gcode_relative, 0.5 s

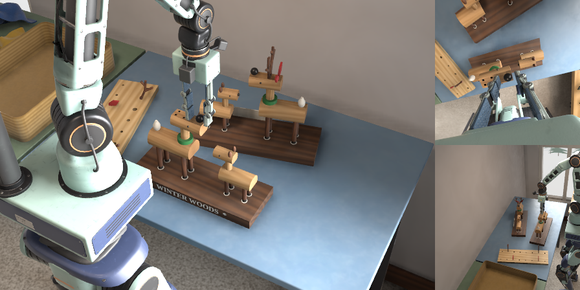R 339 -77 265, -1 0 -100, 1 -100 0, 40. Base. Camera -602 -708 1208, 63 38 -68, 51 -86 -2

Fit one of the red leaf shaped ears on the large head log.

G91 G1 X18.6 Y52.6 Z26.3 A0.4 B-0.4 C-8.9 S24.3
